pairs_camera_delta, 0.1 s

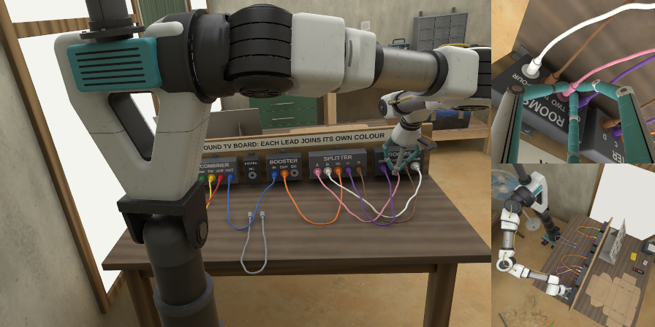R 500 19 1201, 10 66 75, -99 17 -2, 10, tips 0 -14 198, 10 6 198, -7 5 198. Base. Camera 616, -11 -91 -40

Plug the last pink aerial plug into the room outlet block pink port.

position x=-1 y=-3 z=+3 rotation rx=+1.5 ry=-0.1 rz=-0.3 grip=-3 thumb thumb_x=+1 thumb_y=+21 thumb_z=-8 index index_x=-12 index_y=-17 index_z=-8 middle middle_x=+7 middle_y=-17 middle_z=-6 | base forward=+0 left=+0 turn_left=+0.0
